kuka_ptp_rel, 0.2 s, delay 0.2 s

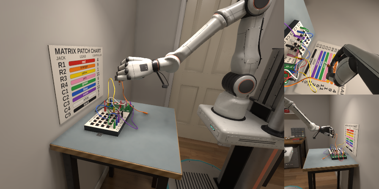R joints 0 3 135 -2 -38 -53, 692 -7 243, 78 -48 -40, 55 83 8, 0, tips 28 54 155, 26 78 157, 9 64 88, -14 61 80, -31 59 72. Torso joints 516. Base. Camera 557 677 413, 0 -94 -34, -100 -3 9

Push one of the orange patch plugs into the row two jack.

PTP_REL {A1 4.31, A2 5.48, A3 -5.67, A4 -16.49, A5 -4.42, A6 12.43}
